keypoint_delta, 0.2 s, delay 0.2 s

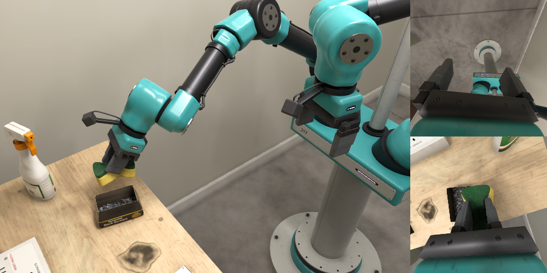R -231 586 626, -52 82 -25, -44 0 90, 27. L 222 410 523, 0 100 0, -40 0 92, 94. Camera 698, 0 62 78, 100 0 0

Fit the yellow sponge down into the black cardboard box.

R530499449481490505490491498 L500500500
